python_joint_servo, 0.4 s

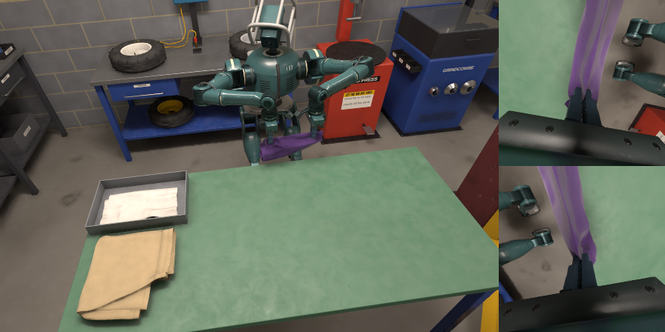R joints 105 32 -93 97 -77 93 -23, 459 -112 949, 1 1 -100, 100 -4 1, 3. L joints 112 26 -103 93 -71 86 -28, 465 85 949, 1 0 -100, -100 4 -1, 4. Torso joints 288. Base. Camera 1525 -349 1823, -72 9 -69, 17 98 -5
right.servo_j([1.837, 0.561, -1.622, 1.693, -1.337, 1.619, -0.397])
right.gripper.move(0.003)
left.servo_j([1.958, 0.455, -1.789, 1.630, -1.236, 1.509, -0.485])
left.gripper.move(0.004)
torso.move(0.288)
base.move(0.000, 0.000, 0.000)

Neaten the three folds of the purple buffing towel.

right.servo_j([1.835, 0.558, -1.623, 1.689, -1.341, 1.617, -0.402])
right.gripper.move(0.000)
left.servo_j([1.958, 0.448, -1.789, 1.618, -1.233, 1.516, -0.488])
left.gripper.move(0.000)
